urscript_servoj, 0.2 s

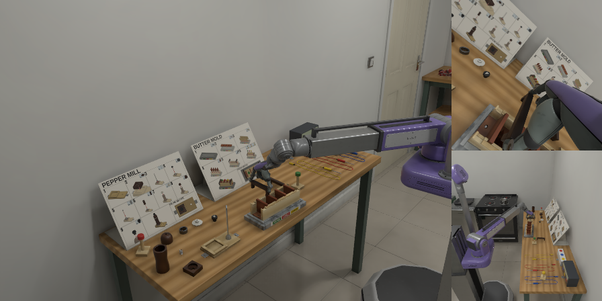R joints -58 92 288 -35 -77 67, 575 653 1031, 2 -1 -100, 99 -11 2, 59, tips 22 -5 122, 21 108 117, 6 30 89, -8 31 78, -18 32 71. Torso joints 699. Base. Camera -353 1833 1865, 63 -66 -40, -74 -67 -5
servoj([-1.0086, 1.6136, 0.288, -0.6074, -1.3391, 1.1758])
rq_move(92)
set_thumb([0.022, -0.005, 0.122])
set_index([0.021, 0.108, 0.117])
set_middle([0.006, 0.030, 0.089])
set_ring([-0.008, 0.031, 0.078])
set_little([-0.018, 0.032, 0.071])
set_torso([0.699])
set_base([0.000, 0.000, 0.0000])

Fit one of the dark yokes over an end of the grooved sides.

servoj([-1.0412, 1.5936, 0.305, -0.6160, -1.3441, 1.2276])
rq_move(133)
set_thumb([0.021, 0.007, 0.122])
set_index([0.021, 0.097, 0.122])
set_ring([-0.008, 0.031, 0.077])
